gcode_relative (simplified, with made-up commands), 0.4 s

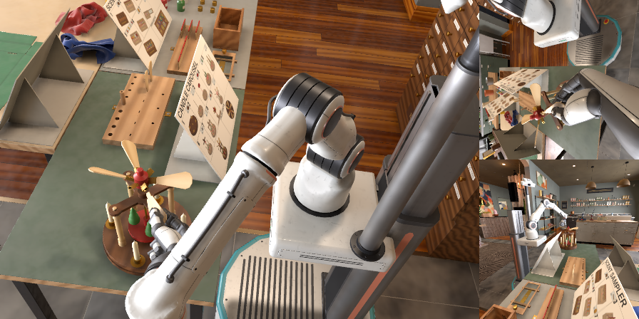R 453 246 270, 60 -79 -16, -58 -30 -76, 0, tips 23 58 176, 31 80 177, 6 77 175, -14 57 94, -30 56 85. Base. Camera 286 770 1059, 1 -68 -74, -99 -10 9

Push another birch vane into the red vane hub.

G91 G1 X6.0 Y-8.8 Z0.4 A-0.3 B0.5 C0.0 S0.0
